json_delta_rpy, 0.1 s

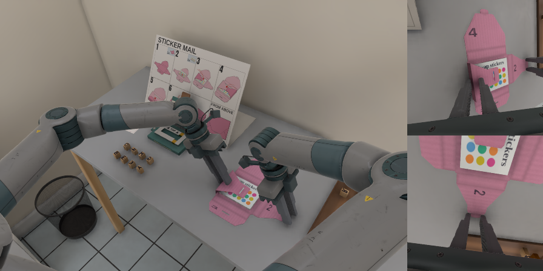R 554 -337 15, -10 -31 -95, 95 -31 0, 23. L 621 -124 24, -14 -44 -89, -27 -85 46, 18. Camera 34 -343 845, 65 30 -70, 33 -94 -10

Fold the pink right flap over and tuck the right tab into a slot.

{"right": {"position": {"x": 0.5, "y": 1.3, "z": 1.0}, "rotation": {"roll": -4.1, "pitch": 1.3, "yaw": 0.2}, "grip": 0.13}, "left": {"position": {"x": 0.0, "y": 0.1, "z": 0.0}}}
